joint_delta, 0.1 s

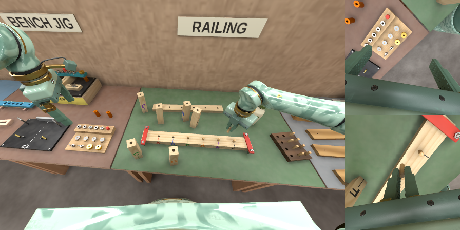R joints 72 58 -85 109 -136 98 73, 423 -285 934, 0 0 -100, -78 -63 0, 10. L joints 78 69 -61 114 140 -133 27, 406 352 1105, -1 0 -100, -92 -40 1, 110. Torso joints 385. Base. Head -1 52. Camera 125 -2 1416, 62 -1 -78, -2 -100 0

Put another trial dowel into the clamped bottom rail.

R506424497506474532564490 L501501500501501500500500
